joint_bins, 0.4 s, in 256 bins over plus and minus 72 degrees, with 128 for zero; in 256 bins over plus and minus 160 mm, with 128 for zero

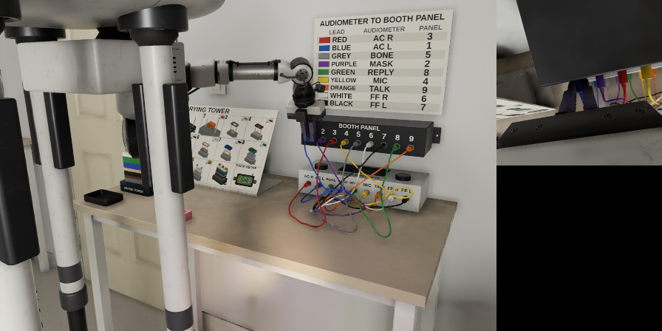R joints -39 105 88 96 -88 -79 -60, 830 -97 192, 35 0 -94, 0 -100 0, 12. Torso joints 664. Base. Camera -361 -603 438, 82 51 -26, 52 -85 -1

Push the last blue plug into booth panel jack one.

127 129 128 131 127 128 126 64 130 128 128 128
